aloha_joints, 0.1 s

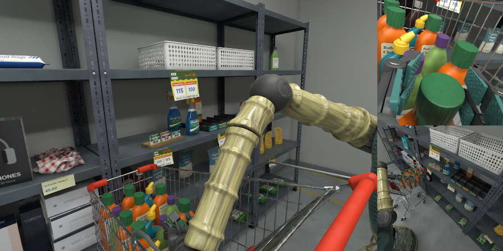R joints 115 -13 26 78 -80 -101 147, 824 -81 265, 13 -96 -25, -99 -13 0, 57. Torso joints 520. Base. Camera 813 521 709, -6 -98 -21, -100 7 -4
[2.012, -0.233, 0.449, 1.359, -1.391, -1.766, 2.568, 0.51, 0.520, 0.000, 0.000, 0.000]

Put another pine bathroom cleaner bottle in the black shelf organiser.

[2.010, -0.234, 0.444, 1.361, -1.395, -1.766, 2.573, 0.50, 0.521, 0.000, 0.000, 0.000]
